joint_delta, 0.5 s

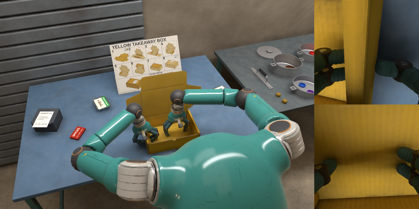R joints 80 32 -69 85 72 -85 -19, 483 -35 19, 0 1 -100, 4 100 1, 77, tips 0 -47 145, 12 46 147, -12 47 147. L joints 59 45 -48 100 69 -86 -35, 461 123 15, 0 -20 -98, 3 98 -20, 23, tips 0 17 127, 12 -23 130, -12 -23 129. Torso joints 458. Base. Camera -356 267 1029, 71 -18 -68, -26 -96 -3

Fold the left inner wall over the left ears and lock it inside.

R496494493490494506496503t500502501i500508500m500501500 L500503503501503499498480t500489495i500514495m500513495 B500500500
